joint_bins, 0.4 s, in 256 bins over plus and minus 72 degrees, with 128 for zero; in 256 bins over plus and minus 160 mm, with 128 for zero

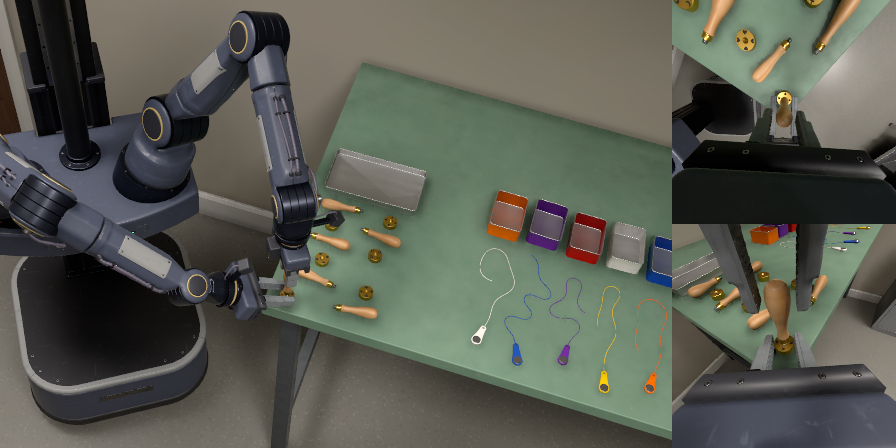R joints -30 73 14 75 68 24 58, 441 338 18, -2 88 -47, 100 2 0, 29. L joints 20 18 10 97 -26 63 -91, 440 343 91, 0 0 -100, 100 -3 0, 33. Torso joints 437. Camera 1443 -24 1693, -55 25 -80, 30 95 9

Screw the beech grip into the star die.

128 128 128 128 128 128 128 0 117 128 115 128 132 127 209 77 128
